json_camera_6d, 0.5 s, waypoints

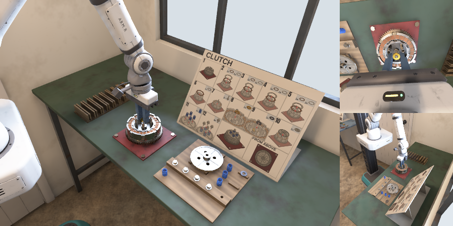R -94 17 911, 0 78 62, -73 -43 53, 20. Camera 672, 1 -78 -62
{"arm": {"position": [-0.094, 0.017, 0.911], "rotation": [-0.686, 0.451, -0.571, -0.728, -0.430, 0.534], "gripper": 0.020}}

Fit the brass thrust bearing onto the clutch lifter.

{"arm": {"position": [-0.094, 0.035, 0.925], "rotation": [-0.686, 0.451, -0.571, -0.728, -0.430, 0.534], "gripper": 0.000}}
